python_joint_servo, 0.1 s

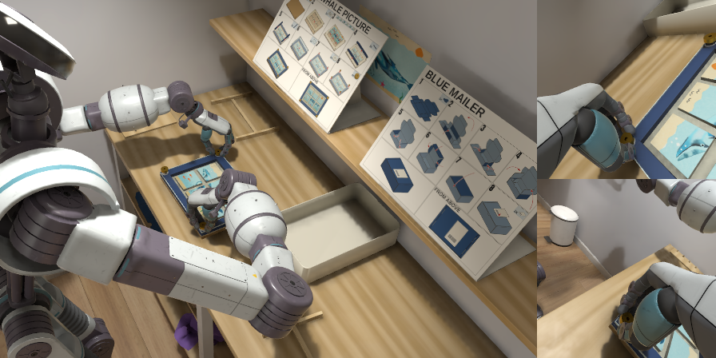R joints 69 30 -89 105 83 -55 -44, 451 97 53, 0 -2 -100, -37 93 -1, 14, tips 21 42 152, 34 74 154, 10 78 154. L joints 21 44 -11 99 49 -61 -7, 646 394 53, 0 1 -100, -94 35 0, 13, tips 21 -43 152, 34 -76 154, 9 -75 153. Torso joints 548. Base. Camera -26 -972 1342, 40 61 -68, 86 -51 5
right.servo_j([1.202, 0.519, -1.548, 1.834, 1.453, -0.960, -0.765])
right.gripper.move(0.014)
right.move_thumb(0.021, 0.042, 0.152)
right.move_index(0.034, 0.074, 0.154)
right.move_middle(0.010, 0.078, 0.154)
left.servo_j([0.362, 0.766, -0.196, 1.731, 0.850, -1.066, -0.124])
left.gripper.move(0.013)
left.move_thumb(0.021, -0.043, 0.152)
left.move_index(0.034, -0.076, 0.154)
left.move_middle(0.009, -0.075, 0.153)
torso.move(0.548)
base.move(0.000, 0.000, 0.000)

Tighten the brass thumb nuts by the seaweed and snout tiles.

right.servo_j([1.092, 0.572, -1.466, 1.936, 1.132, -0.902, -0.312])
right.gripper.move(0.000)
right.move_thumb(0.024, 0.064, 0.145)
right.move_index(0.032, 0.064, 0.150)
right.move_middle(0.009, 0.064, 0.149)
left.servo_j([0.447, 0.827, -0.277, 1.619, 1.187, -1.074, -0.570])
left.gripper.move(0.000)
left.move_thumb(0.025, -0.065, 0.144)
left.move_index(0.031, -0.062, 0.149)
left.move_middle(0.009, -0.065, 0.149)
